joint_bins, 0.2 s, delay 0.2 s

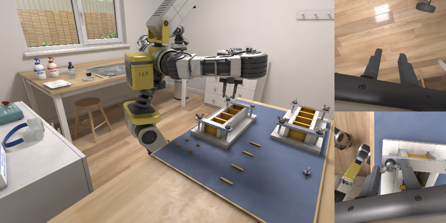R joints 105 60 -100 126 -82 88 20, 352 -218 109, 0 0 -100, 70 -71 0, 38. L joints 115 81 -91 119 -75 109 -50, 330 350 200, 0 0 -100, -100 2 0, 32. Torso joints 370. Base. Camera -309 -953 452, 35 83 -42, 92 -39 1

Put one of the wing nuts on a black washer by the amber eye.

127 128 129 128 128 128 198 65 128 128 128 128 128 128 128 75 128 128 128 128
